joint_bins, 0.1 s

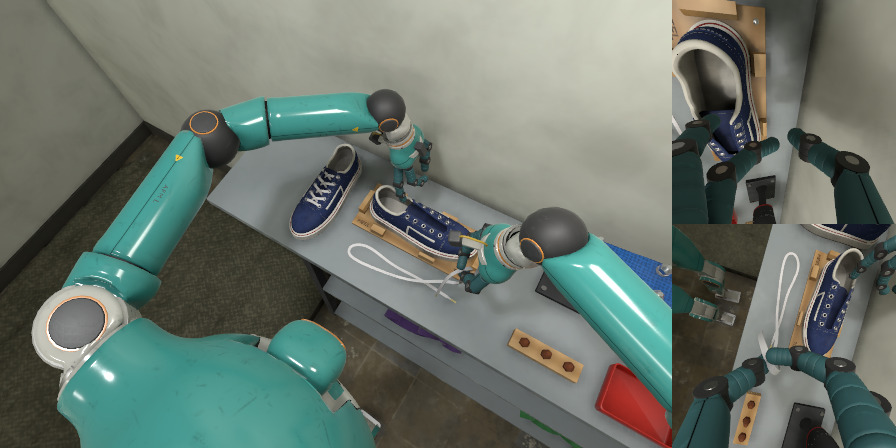R joints 85 68 -66 113 101 -74 44, 428 -137 1008, 5 30 -95, 94 31 15, 15, tips 0 -17 146, 12 -8 133, -12 38 146. L joints 91 35 -81 66 -87 60 48, 611 37 921, 23 -27 -93, 97 2 23, 37, tips 0 12 145, 12 -72 147, -12 -12 146. Torso joints 485. Base. Camera 144 -131 1693, 31 31 -90, 54 -84 -10

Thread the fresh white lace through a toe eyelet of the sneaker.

130 126 127 124 128 127 141 27 128 128 128 128 128 128 128 128 128 128 128 128 128 128 128 128 74 128 128 128 128 128 128 128 128 128 128 128 128 128
